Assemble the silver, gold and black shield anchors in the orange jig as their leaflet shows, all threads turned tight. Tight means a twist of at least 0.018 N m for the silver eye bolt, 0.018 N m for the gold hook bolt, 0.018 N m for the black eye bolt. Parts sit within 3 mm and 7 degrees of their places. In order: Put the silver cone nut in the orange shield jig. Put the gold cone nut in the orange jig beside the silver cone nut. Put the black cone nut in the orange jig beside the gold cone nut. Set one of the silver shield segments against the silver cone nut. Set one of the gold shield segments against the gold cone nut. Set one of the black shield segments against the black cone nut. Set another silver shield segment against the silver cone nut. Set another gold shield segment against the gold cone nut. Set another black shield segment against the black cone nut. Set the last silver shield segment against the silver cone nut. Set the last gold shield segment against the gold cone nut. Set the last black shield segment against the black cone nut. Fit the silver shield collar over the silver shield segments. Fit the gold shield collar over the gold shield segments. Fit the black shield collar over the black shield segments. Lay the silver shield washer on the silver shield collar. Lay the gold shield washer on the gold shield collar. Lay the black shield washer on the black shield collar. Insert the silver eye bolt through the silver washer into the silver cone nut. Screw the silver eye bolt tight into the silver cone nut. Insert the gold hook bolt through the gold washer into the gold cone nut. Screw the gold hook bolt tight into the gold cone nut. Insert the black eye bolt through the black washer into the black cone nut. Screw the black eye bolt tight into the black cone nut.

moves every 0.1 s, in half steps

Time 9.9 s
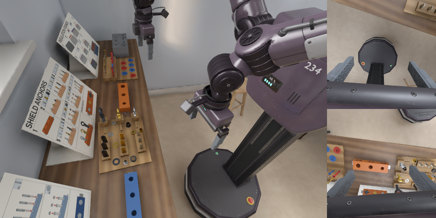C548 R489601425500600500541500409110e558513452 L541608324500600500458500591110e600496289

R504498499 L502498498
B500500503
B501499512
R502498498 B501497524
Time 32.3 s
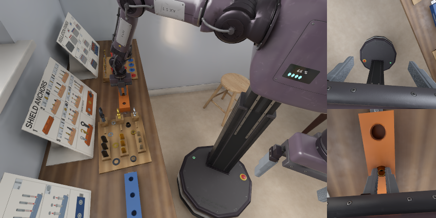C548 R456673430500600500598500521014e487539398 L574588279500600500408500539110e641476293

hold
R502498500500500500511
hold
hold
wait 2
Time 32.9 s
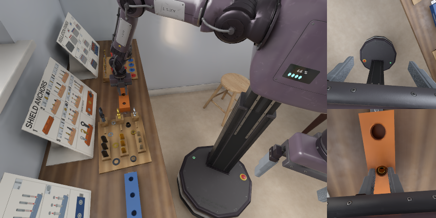C548 R456673429500600500598500521025e487539398 L574588279500600500408500539110e641476293

hold
R504496501
R504492501
R505482493500492500506
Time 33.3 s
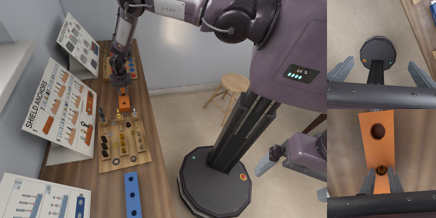C548 R456672429500600500598500521025e487538398 L574588279500600500408500539110e641476293

R508470475500480500500
R513460454500464500500
R521454432500446500500
R523450417500432500500
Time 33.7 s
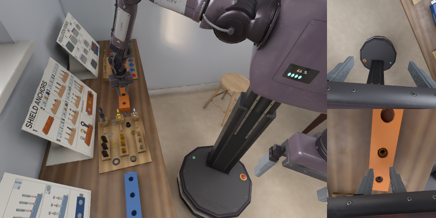C548 R458664420500600500589500546031e487527395 L574588279500600500408500539110e641476293

R527448409500428500500
R527450407500426500500e505438454
R527456407500424500500
R526474411500428498500
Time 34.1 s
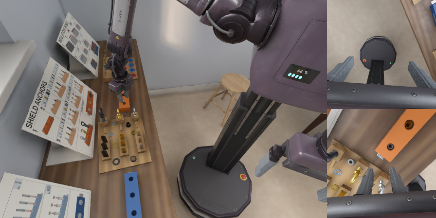C548 R463655402499600500556500583031e488512386 L574588279500600500408500539110e641476293

R525500417500432498500
R522532427498440500500
R517562442498454500500
R513574459500468500500
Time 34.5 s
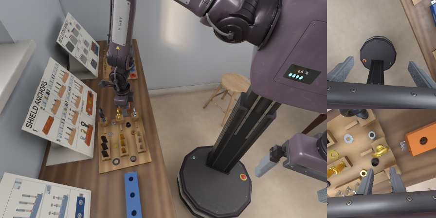C548 R468660383500600500507500600031e486516383 L574588279500600500408500539110e641476293

R508566475500478500500
R506546487500488500500
R505522495500496502500
R504506499
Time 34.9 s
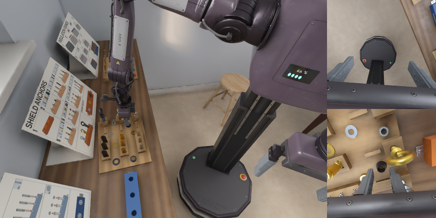C548 R469671379500600500496500600031e484527387 L574588279500600500408500539110e641476293

hold
hold
hold
R500504502
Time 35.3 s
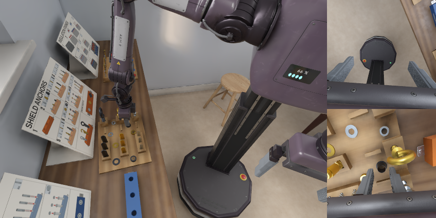C548 R469672379500600500496500600031e484527387 L574588279500600500408500539110e641476293

R502510502
R502514502
R500516502
R502512500
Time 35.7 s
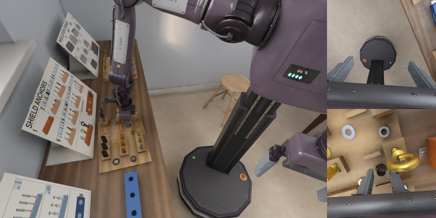C548 R469675379500600500496500600031e484531389 L574588279500600500408500539110e641476293

R502504500
R502500500
hold
hold
R502498502500498500469
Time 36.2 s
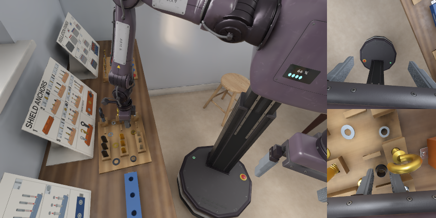C548 R469676379500600500496500600031e484532390 L574588279500600500408500539110e641476293

hold
R502498500500500500500
hold
hold
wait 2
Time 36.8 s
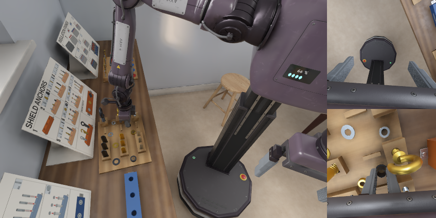C548 R469676379500600500496500600018e484532390 L574588279500600500408500539110e641476293

R504494501
R504486503
R502468502
R501448504
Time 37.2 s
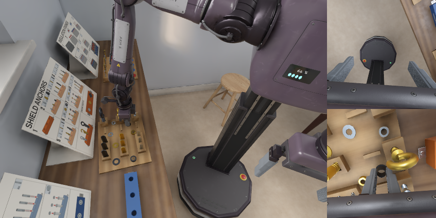C548 R469673379500600500496500600018e484529388 L574588279500600500408500539110e641476293

R500428512e507430459
R498416524
R494416540
R489426555
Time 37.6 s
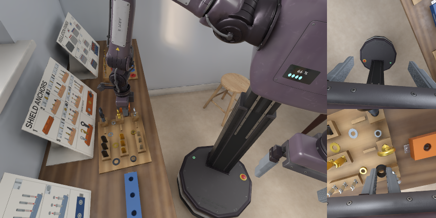C548 R468656384500600500496500600018e487512380 L574588278500600500408500539110e641476293

R484458574
R480488590
R478512600
R475522603
